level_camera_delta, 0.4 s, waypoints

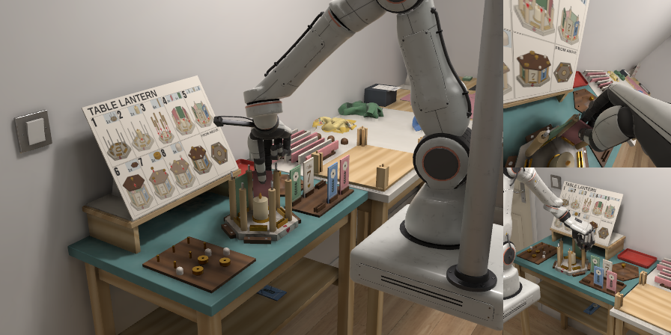R 11 596 1516, 1 100 8, 11 -8 99, 0, tips 21 54 176, 33 75 178, 8 75 178, -13 58 85, -28 56 78. Base. Camera 720, -1 35 94, 100 3 0

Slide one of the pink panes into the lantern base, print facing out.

R500504500500500500500t501509497i499496498m500495497r500500499l501500500 B500500500
